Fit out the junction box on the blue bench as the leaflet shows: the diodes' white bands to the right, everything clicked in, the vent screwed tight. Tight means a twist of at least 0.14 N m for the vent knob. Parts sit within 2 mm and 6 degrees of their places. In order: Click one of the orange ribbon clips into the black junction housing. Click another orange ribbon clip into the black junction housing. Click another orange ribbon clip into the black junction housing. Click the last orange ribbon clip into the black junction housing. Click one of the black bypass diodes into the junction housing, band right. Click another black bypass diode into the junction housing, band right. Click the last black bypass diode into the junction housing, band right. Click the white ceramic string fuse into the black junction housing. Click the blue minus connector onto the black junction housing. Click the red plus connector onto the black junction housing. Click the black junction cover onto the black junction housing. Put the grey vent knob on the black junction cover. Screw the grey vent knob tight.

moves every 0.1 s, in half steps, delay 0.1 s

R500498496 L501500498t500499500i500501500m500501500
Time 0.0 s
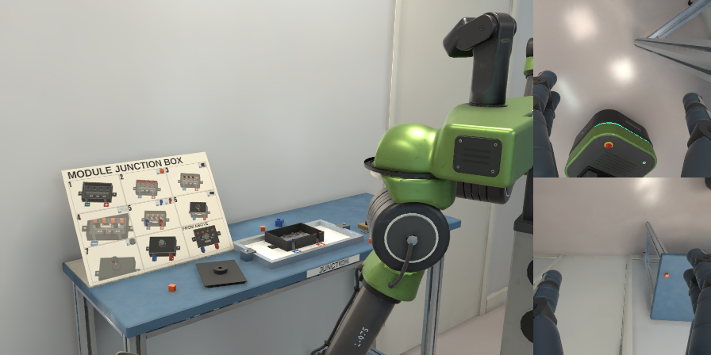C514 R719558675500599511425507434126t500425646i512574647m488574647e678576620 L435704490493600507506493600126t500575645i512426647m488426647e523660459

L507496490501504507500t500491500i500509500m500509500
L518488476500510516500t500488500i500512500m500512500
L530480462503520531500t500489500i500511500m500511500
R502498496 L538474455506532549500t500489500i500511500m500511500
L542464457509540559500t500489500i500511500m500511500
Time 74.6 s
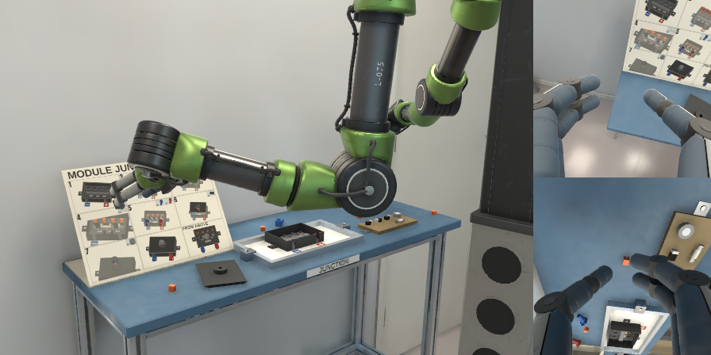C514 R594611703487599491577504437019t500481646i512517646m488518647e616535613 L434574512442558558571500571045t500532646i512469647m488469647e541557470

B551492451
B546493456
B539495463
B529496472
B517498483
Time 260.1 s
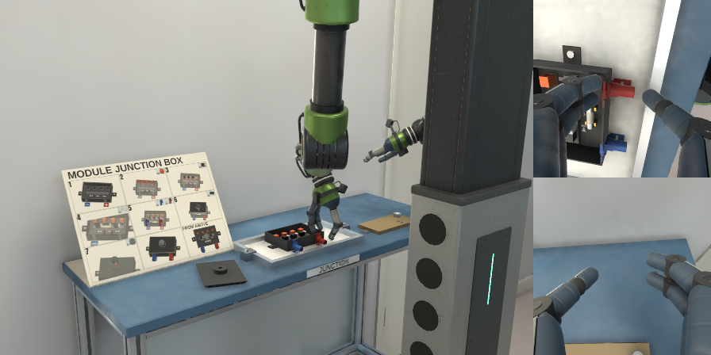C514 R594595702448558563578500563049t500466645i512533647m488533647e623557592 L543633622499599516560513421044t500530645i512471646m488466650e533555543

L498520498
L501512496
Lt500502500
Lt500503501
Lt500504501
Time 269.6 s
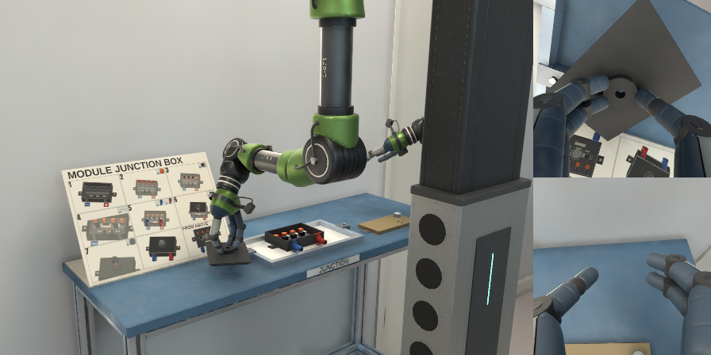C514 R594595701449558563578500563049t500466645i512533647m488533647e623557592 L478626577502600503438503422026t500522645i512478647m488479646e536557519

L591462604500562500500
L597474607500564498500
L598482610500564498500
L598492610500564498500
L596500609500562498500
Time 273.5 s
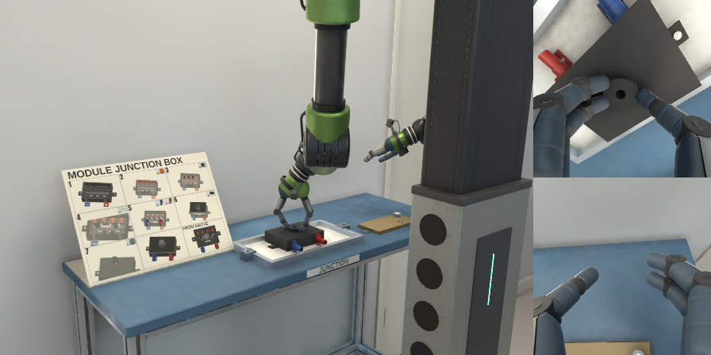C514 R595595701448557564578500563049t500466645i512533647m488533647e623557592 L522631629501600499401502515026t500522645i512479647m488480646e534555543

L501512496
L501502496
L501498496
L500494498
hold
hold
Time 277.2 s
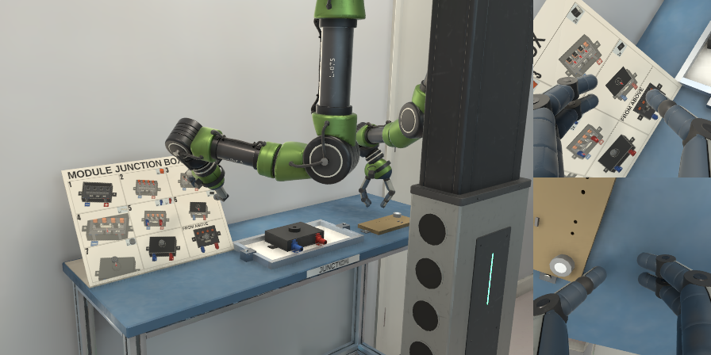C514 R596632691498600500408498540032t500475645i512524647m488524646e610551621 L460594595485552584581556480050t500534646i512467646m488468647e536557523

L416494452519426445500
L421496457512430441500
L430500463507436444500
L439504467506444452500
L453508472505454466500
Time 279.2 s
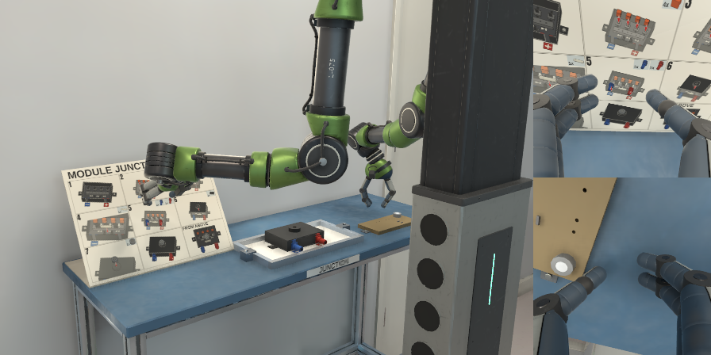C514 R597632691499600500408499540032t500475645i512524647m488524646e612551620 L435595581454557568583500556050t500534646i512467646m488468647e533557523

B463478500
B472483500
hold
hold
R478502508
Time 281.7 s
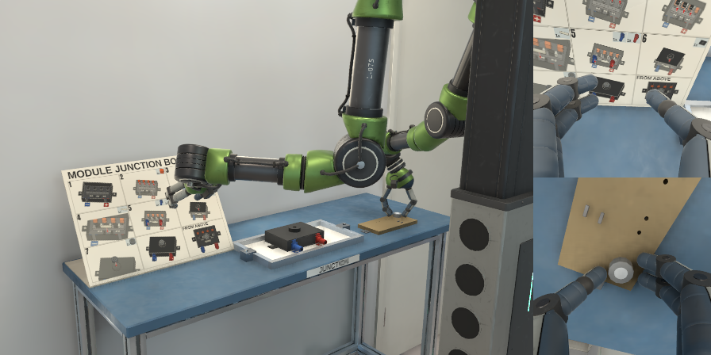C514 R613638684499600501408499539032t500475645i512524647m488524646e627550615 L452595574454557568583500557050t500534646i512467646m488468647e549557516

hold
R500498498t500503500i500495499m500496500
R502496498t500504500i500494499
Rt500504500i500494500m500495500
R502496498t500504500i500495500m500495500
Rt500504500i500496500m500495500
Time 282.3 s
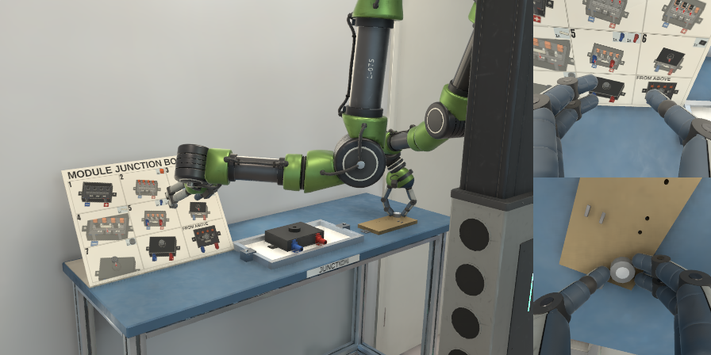C514 R613638684499600501408499539023t500479645i512518647m488520646e627550615 L452595574454557567583500557050t500534646i512467646m488468647e549557516

Rt500502500i500495500m500495500
Rt500500501i500499500m500499500
Rt500508497i500494498m500495498
Rt500517493i500489495m500490496
Rt500522490i500484493m500485494
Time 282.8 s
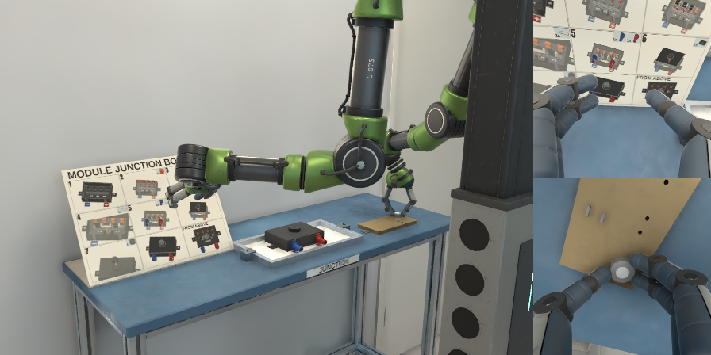C514 R613637683499600501408499539018t500481645i512516647m488516646e627550615 L452595574454557567583500557050t500534646i512467646m488468647e549557516

R502494498t500520491
R500490498i500483494m500484494
R500484498i500483493
R500482498
R502474498
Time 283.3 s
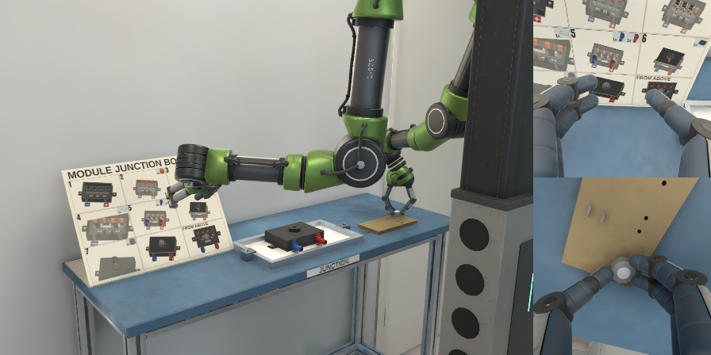C514 R613636683499600501408498539016t500483644i512516647m488516646e627551614 L452595574454557567583500557050t500534646i512467646m488468647e549557516

R502470498
R502476498
hold
hold
hold
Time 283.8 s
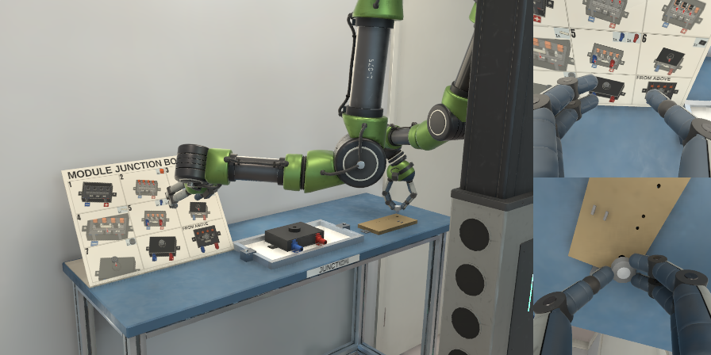C514 R613632683499600501408498539016t500483644i512516646m488516646e628551612 L452595574454557567582500557050t500534646i512467646m488468647e549557516

R482486488500480498500
R460472476501458496500
R433464458502432492500
R419464447502416490500
R406468440502408490500
R403472437504404491500
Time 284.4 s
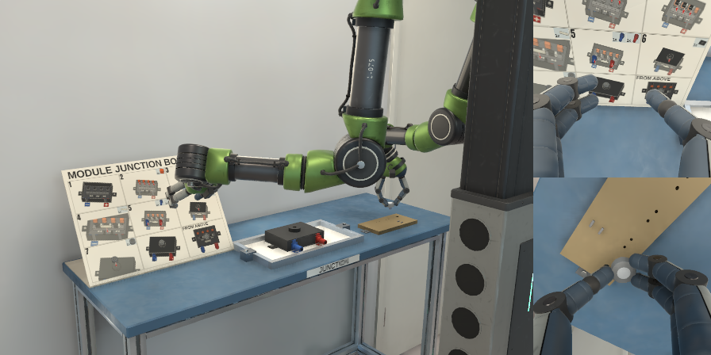C514 R604627678502600502400502507016t500483644i512516646m488516646e627554605 L452595574454557567582500557050t500534646i512467646m488468647e549557516

R401478437506404491500
R401482437506402493500
R401484437507402493500
R401486435509402496500
R401488435511402498500
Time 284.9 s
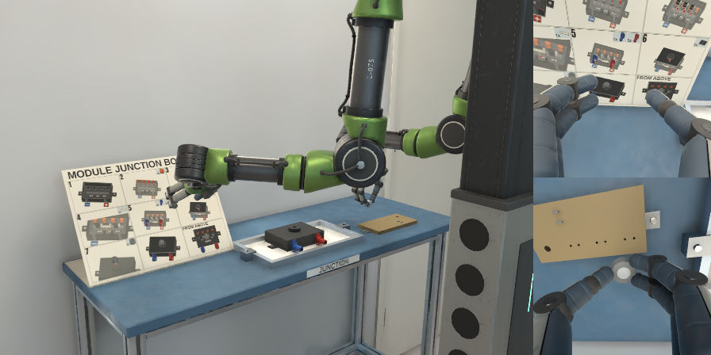C514 R582622665506599508422510439016t500483644i512516646m488516646e628556592 L452595574454557567582500557050t500534646i512467646m488468647e549557516

R401492435510402500500
R401494437510402500500
R401496437510402502500
R401498437509402504500
R403500437509404506500
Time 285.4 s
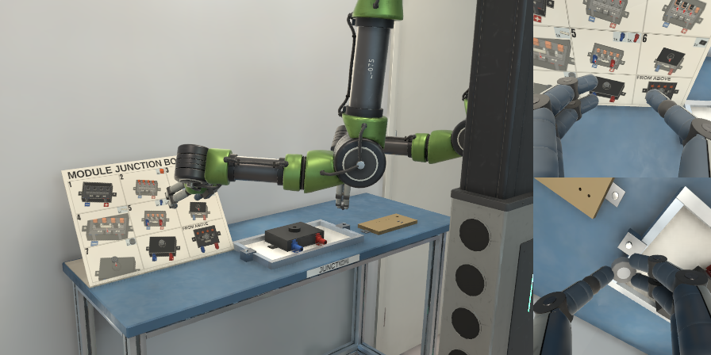C514 R560620651499598518483518403016t500483644i512516646m488516646e634557585 L452595574454557568582500557050t500534646i512467646m488468647e549557516

R403502437509404508500
R402502439509402508500t500518493
R402506439506402509500
R406510442504406511500
R418514451502418511500
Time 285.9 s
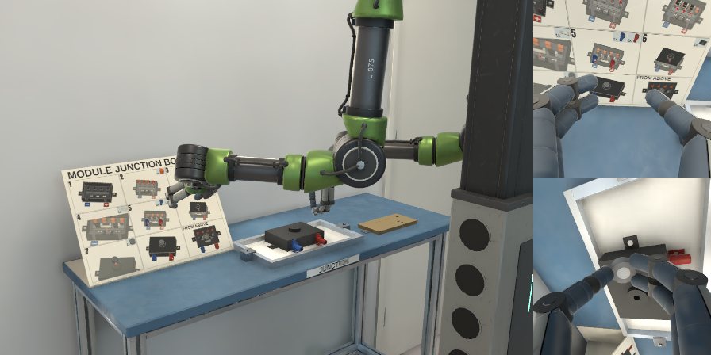C514 R538620638482597517551524418016t500483644i512516646m488516646e637557583 L452595574454557568582500557050t500534646i512467646m488468647e549557516

R434514462502434511500
R454512474500452508500
R469510483501468506500
R484504491499482504500
hold
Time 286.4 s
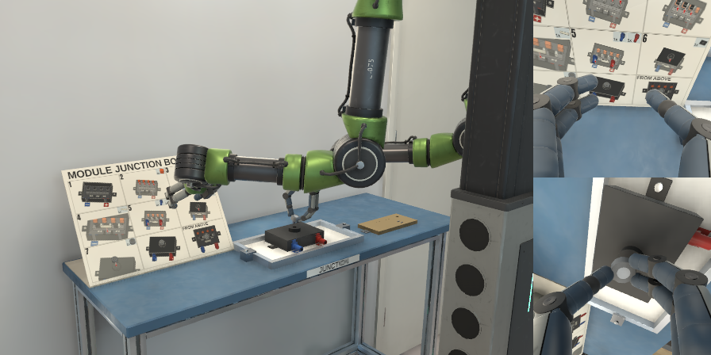C514 R524623629471595508582529451016t500483644i512516646m488516646e633557585 L451595574454557567582500557050t500534646i512467646m488468647e549557516

hold
hold
R504500501500500502500
hold
hold
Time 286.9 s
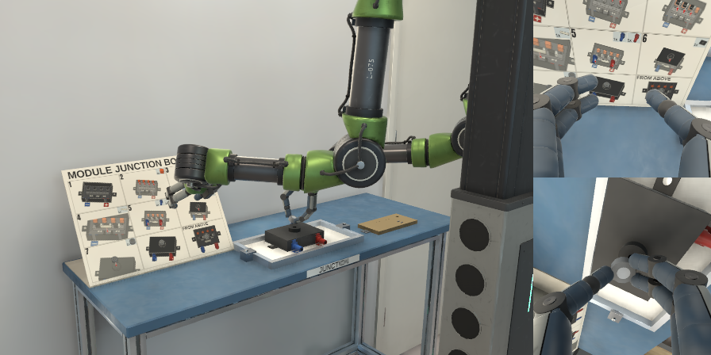C514 R523624629470595507583530453016t500483644i512516646m488516646e632557585 L452595574454557568582500557050t500534646i512467646m488468647e549557516

R502498500497500493500
R500500500493500484500
R500500500490500478500
R500502500491500476500
R500500502490500478500
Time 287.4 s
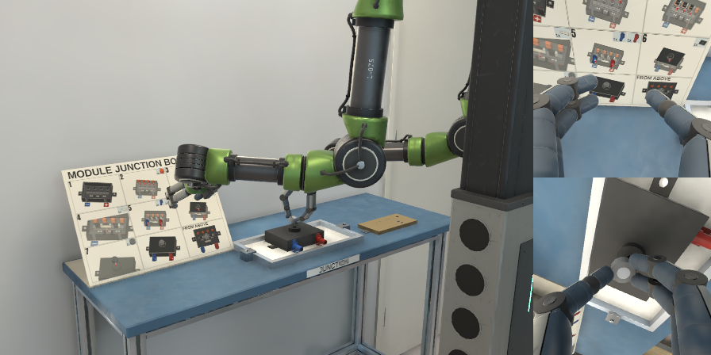C514 R523624629476597504585523453016t500483644i512516646m488516646e629557586 L452595574454557568582500557050t500534646i512467646m488468647e549557516

R502500502490500478500
R502498502490500478500
R502500500491500476500
R502500500491500476500
R500500500490500478500
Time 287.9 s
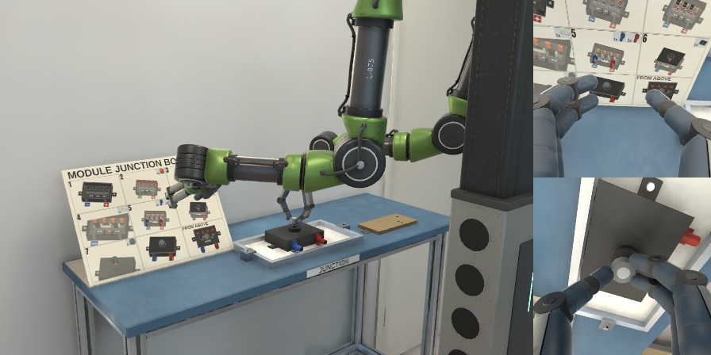C514 R523624629493600497588504452016t500483644i512516646m488516646e621555590 L451595574454557568582500557050t500534646i512467646m488468647e549557516

R500502500493500484500
R502504500
R504506499
R504506499
hold
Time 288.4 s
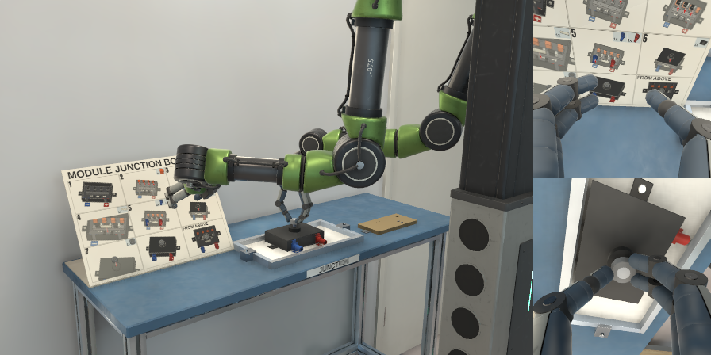C514 R523625629504600492587493452016t500483644i512516646m488516646e615553592 L451595574454557568583500557050t500534646i512467646m488468647e549557516

hold
R502500500
Rt500518493m500484493
hold
hold
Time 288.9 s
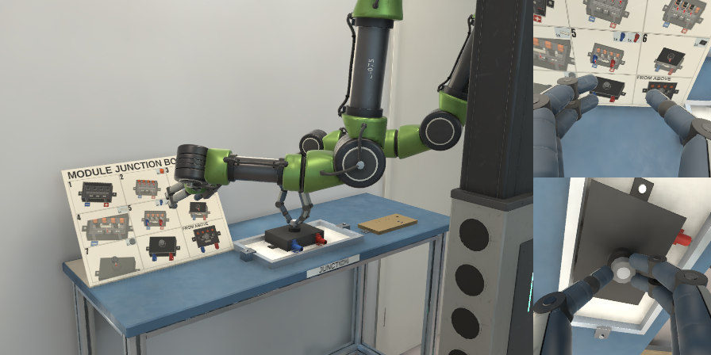C514 R523626629504600492587493452016t500482644i512515646m488516646e615553592 L451595574454557568582500557050t500534646i512467646m488468647e549557516

hold
hold
R504498501
hold
hold
R504500499
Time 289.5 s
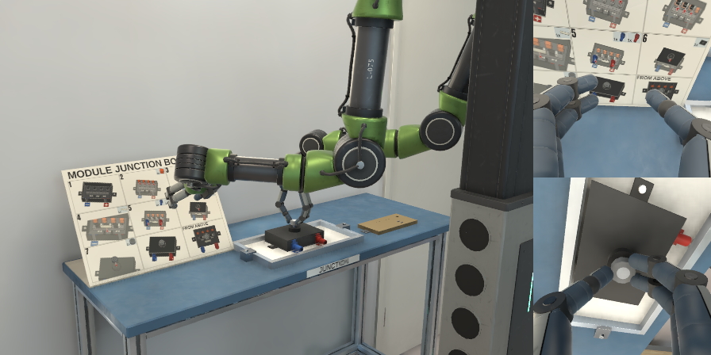C514 R523626629504600492587493452016t500482645i512515646m488515646e615553592 L451595574454557568582500557050t500534646i512467646m488468647e549557516

R504502499
hold
R504504501500506500500
R504502501500536500500
R506502501500572500500
R506500501500606500500
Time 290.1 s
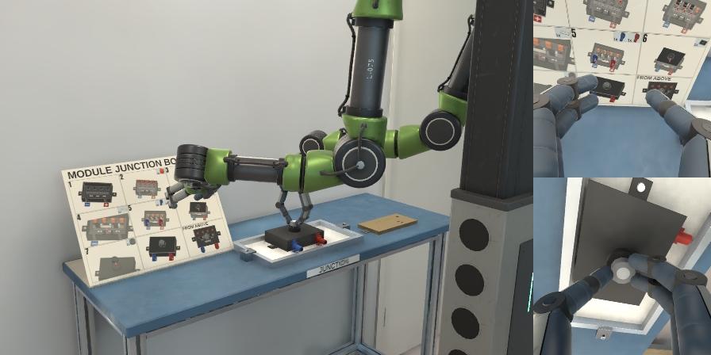C514 R523627629504600492585493447016t500482645i512515646m488515646e615553592 L451595574454557568582500557050t500534646i512467646m488468647e549557516

R508500502500624500500
R508498502502634500500
R508498502502636498500
R508498502502636498500
R508498502500636498500
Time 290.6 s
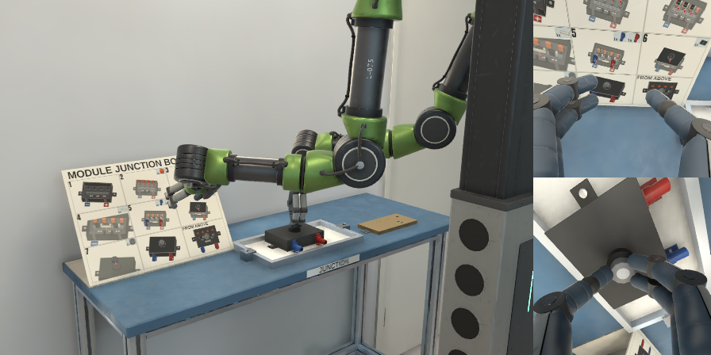C514 R523627629496600491513492401016t500482645i512514646m488516646e609552591 L451595574454557568582500557050t500534646i512467646m488468647e549557516

R508498502500636500500
R506498499500638500500
R506498499498638498500
R506498499498636498500
R504498499498636498500
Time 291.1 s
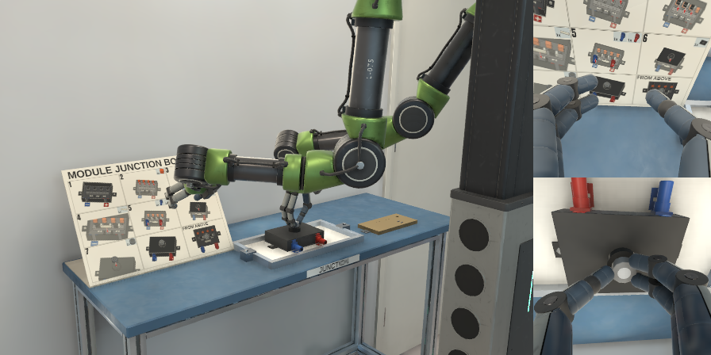C514 R524627629490600499423492437016t500483645i512516646m488516646e595545595 L451595574454557568582500557050t500534646i512467646m488468647e549557516

R504498499498636500500
R504498499498638500500
R504498499498638500500
R504498501498638500500
R504498501498638500500
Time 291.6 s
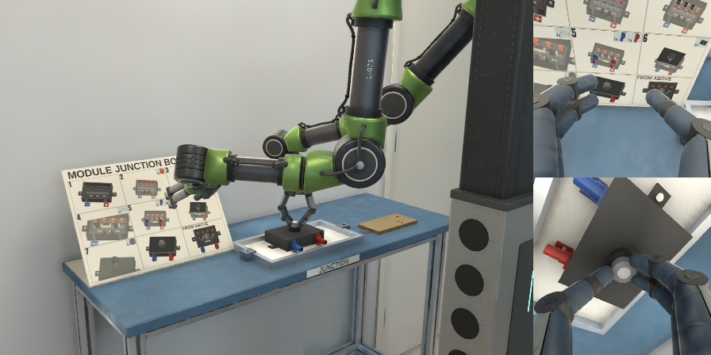C514 R524627628494600508406492532016t500483645i512516646m488516646e586537602 L451595574454557568582500557050t500534646i512467646m488468647e549557516

R504498501498638502500
R504498503498638502500
R504498503500638502500
R504498503500638502500
R504498503500638502500
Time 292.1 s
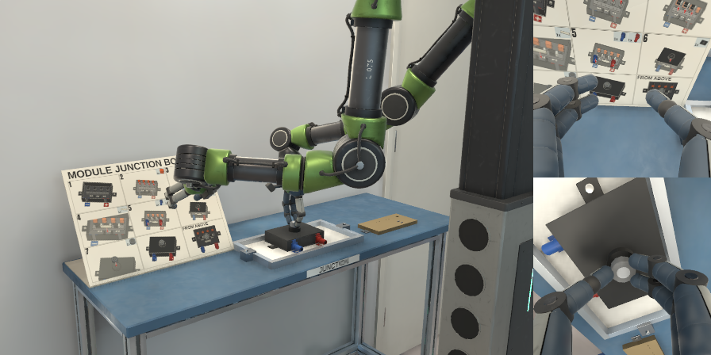C514 R523627628504600509477492597016t500482645i512515646m488515646e591540605 L451595574454557568582500557050t500534646i512467646m488468647e549557516

R504498503499638504500
R504500503499638504500
R504500503499638504500
R505498503500636502500
R505498505500636502500
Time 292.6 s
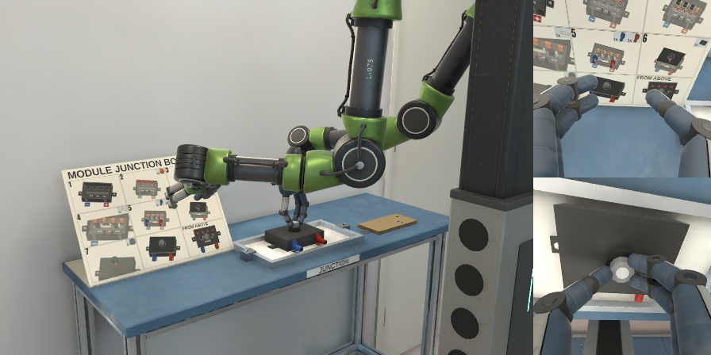C514 R523627628510600502571492570016t500481645i512514646m488515646e604548601 L451595574454557568583500556050t500534646i512467646m488468647e549557516

R505500503502628502500
R504498503502614502500
R504498503501576504500
hold
R502498502502512502500
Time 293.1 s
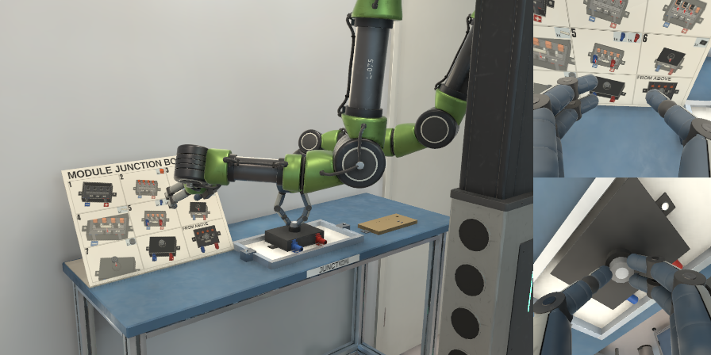C514 R523627629507600494599492490016t500481645i512514646m488514646e613553594 L451595574454557568583500557050t500534646i512467646m488468647e549557516

hold
hold
Rt500515495i500489496m500489496
R504496501502492500500t500505499i500496499m500496499
R504494501506460499500t500499500i500501500m500501500
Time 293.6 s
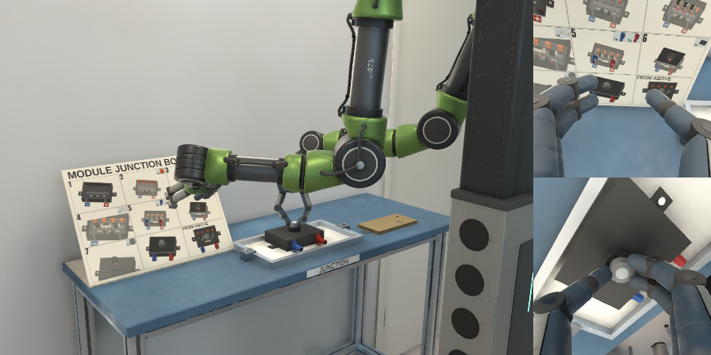C514 R523627629506600493599493485016t500481645i512514646m488514646e614553594 L451595574454557568583500556050t500534646i512467646m488468647e549557516

R504494499511420498500t500498500i500502500m500502500
R502496498511392498500t500498500i500503500m500504500
R503496496506380501500t500498499i500505500m500504500
R503496496502380500500t500496499i500508500m500507500
R503496496500380502500t500496499i500507500
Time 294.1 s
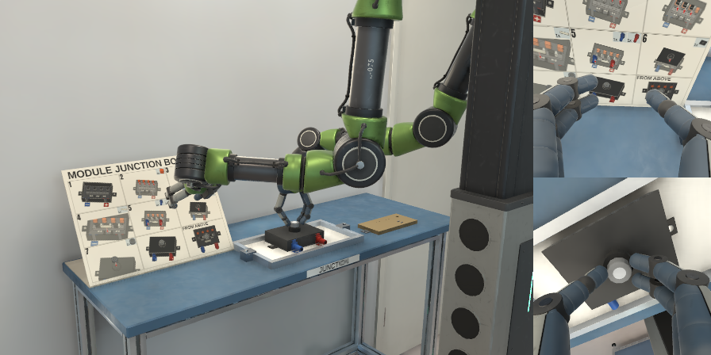C514 R523627629509600504592490537025t500476646i512517646m488518646e611552596 L451595574454557568583500556050t500534646i512467646m488468647e549557517

R500498498498380500500
R502498498498380500500t500501500m500502500
R502498500498380500500
R504498499498380500500
R502496498498380500500
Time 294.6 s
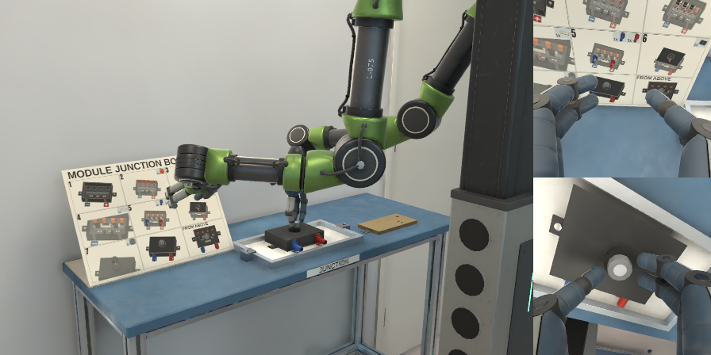C514 R524627628503600509528491596033t500474645i512524646m488524646e601547602 L451595574454557567582500557050t500534646i512467646m488468647e549557516

R504496499500380500500
R504496499500380500500
R504498499500380500500
R504498501500380498500
R504498501500380498500
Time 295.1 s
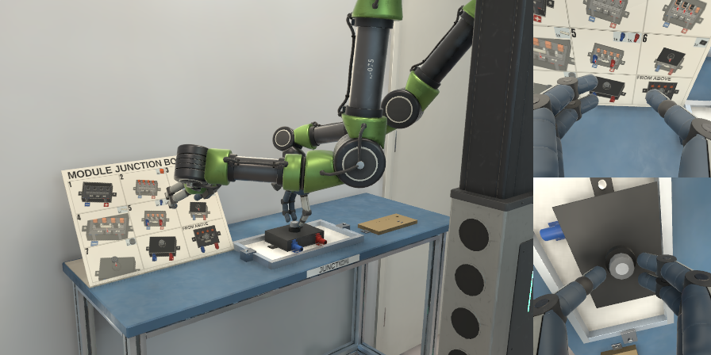C514 R524627629494600507443491581032t500474645i512524646m488524646e591540604 L451595574454557568582500557050t500534646i512467646m488468647e549557516

R504498501500382498500
R504498499500382498500
R504498501500380500500
R502498500500380500500
R504498501500380500500
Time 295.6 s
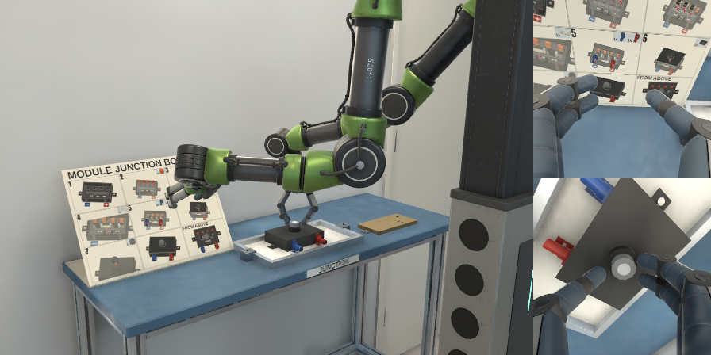C514 R524627629491600500401491506032t500474645i512524646m488524646e587539601 L451595574454557568582500557050t500534646i512467646m488468647e549557516

R502498500502380500500
R502498500502380500500
R502498500502380500500
R502498500502380500500
R502500500502386500500
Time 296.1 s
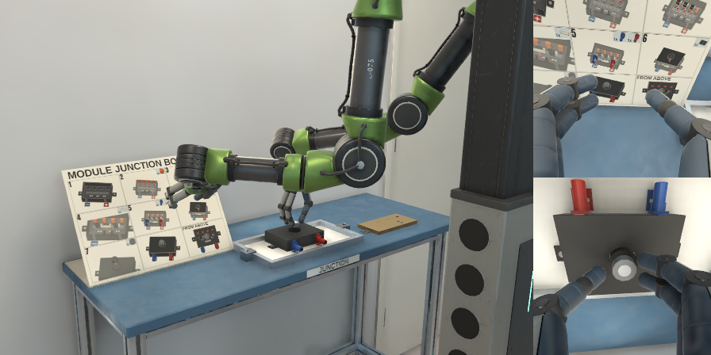C514 R524626629494600493433491426032t500474645i512524646m488524646e595544596 L451595574454557568583500557050t500534646i512467646m488468647e549557516

R504500501502420500500
hold
hold
hold
hold
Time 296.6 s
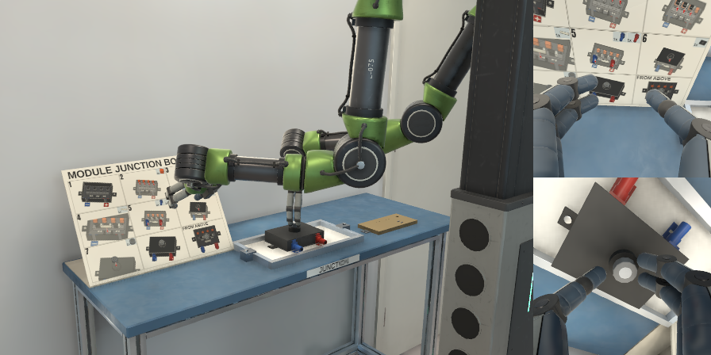C514 R524627629498600491480491402032t500474645i512524646m488524646e602548593 L452595574454557568583500557050t500534646i512467646m488468647e549557516

R502498498500500500500t500504500i500496500m500496500
hold
Ri500496500m500496500
Rt500504500i500496500m500496500
Ri500496500m500496500
Rt500504500i500496500m500501500
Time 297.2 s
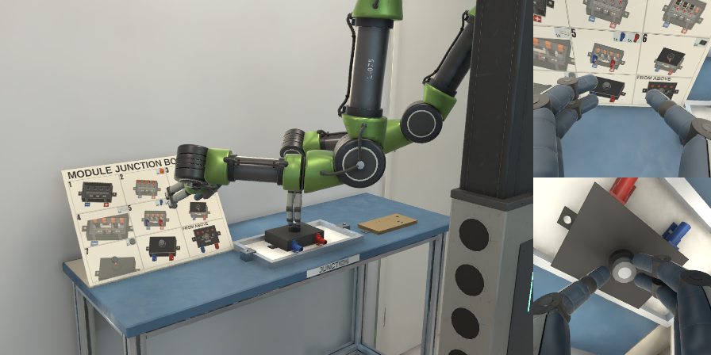C514 R524627629499600491480491402022t500480645i512519646m488520646e602548593 L451595574454557568583500557050t500534646i512467646m488468647e549557516

Rt500504500i500496500
Ri500496500
Rt500503499i500497499m500496499
Rt500512495i500489496m500488497
Rt500521489i500482492m500481493
Rt500523488i500481491m500481493
R504500501500518502500t500518492i500486494m500485495
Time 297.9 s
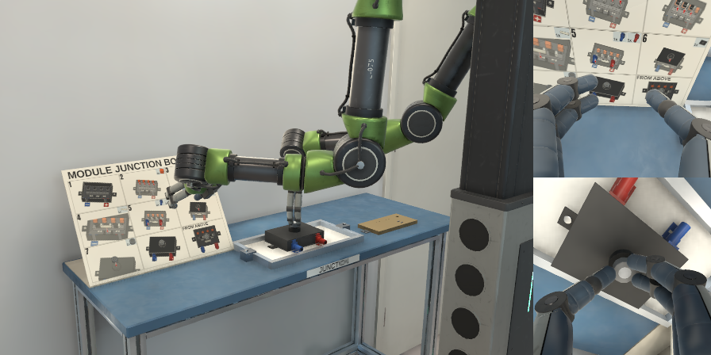C514 R524626629499600491480491402009t500488642i512513645m488516645e602548593 L452595574454557568583500557050t500534646i512467646m488468647e549557516

R504502499500552500500t500512495
R504502499500590500500
R505504497500616500500t500513494i500486494m500485494
R503504496500630500500t500514494i500485494
R502504498498636500500t500515493i500484493m500484493
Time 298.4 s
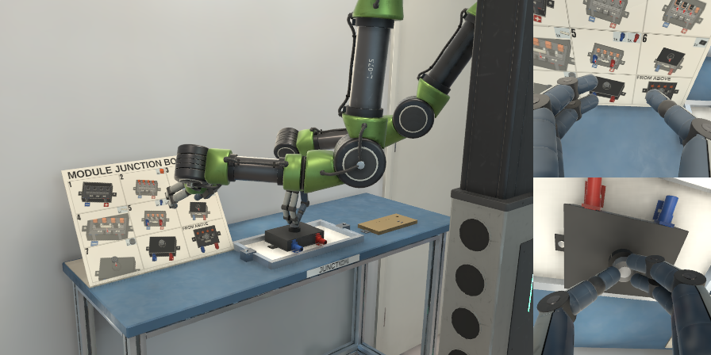C514 R524626629494600494434491425008t500489642i512513646m488516646e597546595 L452595574454557568583500557050t500534646i512467646m488468647e549557516

R502504498498636500500t500516493m500483493
R502504498498636500500
R500504500498636500500t500517492i500483492
R500504500498638500500
R500504502500638500500
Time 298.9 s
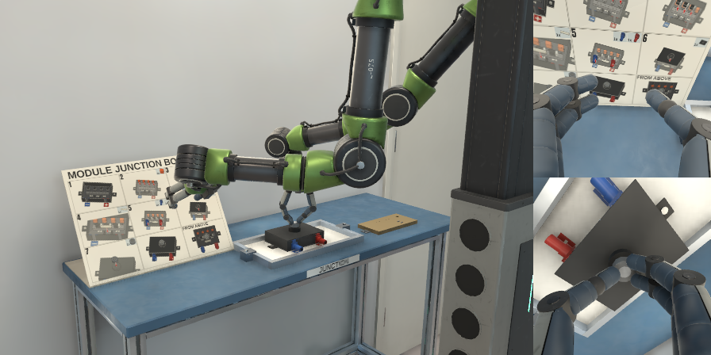C514 R524626628491600501402491515008t500489642i512513646m488516646e588539601 L451595574454557568582500557050t500534646i512467646m488468647e549557516

R500504502500636500500
R501504504500636500500
R501504504500636502500
R501504504500638502500
R503504505500638502500
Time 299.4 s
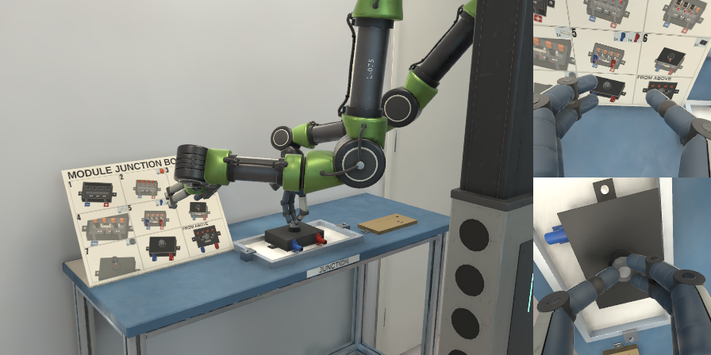C514 R523626627497600508459491591008t500489642i512513646m488516646e591540604 L451595574454557568582500557050t500534646i512467646m488468647e549557516

R503504507500638502500
R503504507500636502500
R505504505500636502500
R505504505500636500500
R507504506500638500500
